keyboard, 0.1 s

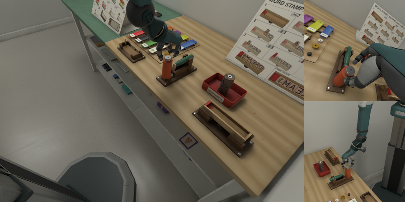R 62 370 529, -4 98 17, 94 -2 34, 27, tips 15 18 124, 16 77 125, 7 44 65. Base. Camera 502, -1 78 63, 100 1 0

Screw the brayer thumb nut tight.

> a1 r16 k1 q2 z19 middle 0 0 2
